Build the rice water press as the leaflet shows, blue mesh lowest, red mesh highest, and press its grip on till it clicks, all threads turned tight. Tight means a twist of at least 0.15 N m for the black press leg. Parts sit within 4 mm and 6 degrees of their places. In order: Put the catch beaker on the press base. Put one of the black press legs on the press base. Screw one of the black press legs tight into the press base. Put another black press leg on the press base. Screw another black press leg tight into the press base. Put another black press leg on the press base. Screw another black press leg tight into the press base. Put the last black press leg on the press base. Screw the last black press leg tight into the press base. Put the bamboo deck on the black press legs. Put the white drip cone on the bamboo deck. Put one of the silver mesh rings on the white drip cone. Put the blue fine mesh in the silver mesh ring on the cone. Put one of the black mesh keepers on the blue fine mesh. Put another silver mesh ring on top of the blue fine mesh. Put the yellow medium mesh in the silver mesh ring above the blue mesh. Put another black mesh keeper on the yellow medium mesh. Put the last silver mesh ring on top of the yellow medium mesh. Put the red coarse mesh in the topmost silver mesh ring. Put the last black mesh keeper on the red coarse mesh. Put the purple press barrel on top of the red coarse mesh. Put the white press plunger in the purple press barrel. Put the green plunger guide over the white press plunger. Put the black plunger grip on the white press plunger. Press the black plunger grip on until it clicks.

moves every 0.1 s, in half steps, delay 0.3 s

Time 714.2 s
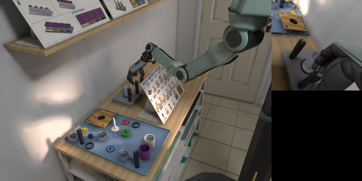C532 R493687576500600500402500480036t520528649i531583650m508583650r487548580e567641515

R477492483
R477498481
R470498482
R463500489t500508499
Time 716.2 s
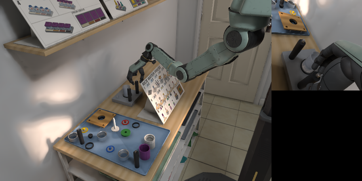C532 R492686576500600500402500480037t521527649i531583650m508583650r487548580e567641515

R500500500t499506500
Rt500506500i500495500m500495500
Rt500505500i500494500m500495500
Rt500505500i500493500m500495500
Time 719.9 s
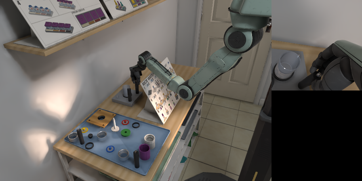C532 R492687576500600500460500591014t512539648i532570650m508575650r487552567e567656492

R501494501t500498500i500502500m500503500
R501490501t502494500i500507500m500506500r500499503
R500484500t506490500i500512500m500509500r500498506
R499470499t506493501i498510500m500506500r500499507
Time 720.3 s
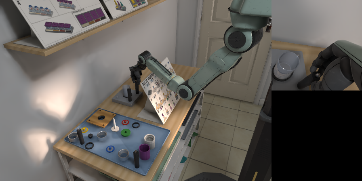C532 R492686576500600500460500592018t512537648i533573650m508576650r487552567e566656492

R499456499i498505500r500499507
R500454500t502500500r500499506
R500462500m500499500r500498505
R500478500t501501500
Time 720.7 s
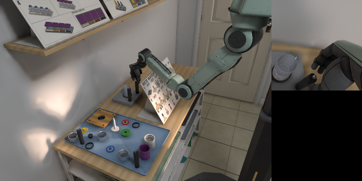C532 R492681576500600501460500592037t517528649i531584650m508584650r487550573e566655493

hold
hold
hold
hold
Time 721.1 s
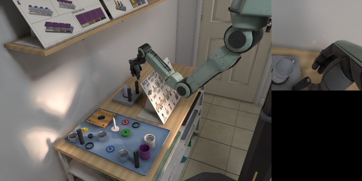C532 R492674576500600500460500592036t519529649i531584650m508584650r487548579e564653495

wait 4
R483492478500494500500t501497500i500503500m500503500
R465486452500488500500t501493500i500506500m500507500
R450486431500484500500i500506500
R441492420500480500500
R437498416500478500500t500498500
R437502413497480500500
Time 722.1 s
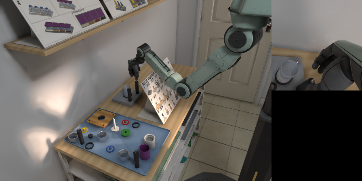C532 R489673571500600501456500590041t520526649i531587650m508586650r487548579e562654493

R438502415499482501500
R438502415500484500500
R438506415500486500500
R438506415499486501500
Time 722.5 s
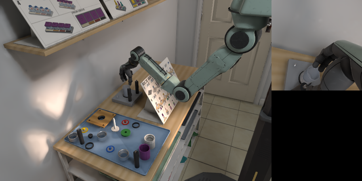C532 R475672553500600500443500582049t520522649i531590650m508590650r487548579e558654486

R438508415499486501500
R438508415499486501500
R441508415500488500500
R441508415500488500500
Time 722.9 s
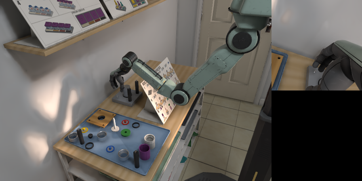C532 R461673534500600501434500575050t520522649i531590650m508590650r487548579e554654479

R439508413499488501500
R439508413499488501500
R442508413499488501500
R442508413499486501500
